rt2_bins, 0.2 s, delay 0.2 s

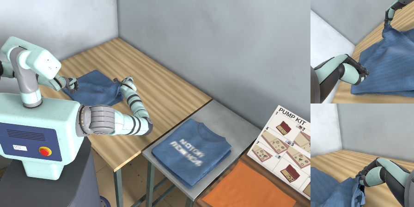R 654 -196 66, 45 59 -68, 86 -49 14, 0, tips 12 34 105, 19 41 105, 3 41 106. L 512 52 97, 21 -3 -98, -96 17 -21, 0, tips 11 -39 101, 20 -41 105, 2 -41 105. Base. Camera -647 -492 1174, 72 5 -69, 12 -99 5

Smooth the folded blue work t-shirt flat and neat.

0 127 124 120 131 125 128 255 128 128 128 128 128 128 128 128 128 128 128 128 128 128 128 255 128 128 128 128 128 128 128 128 128 128 128 128
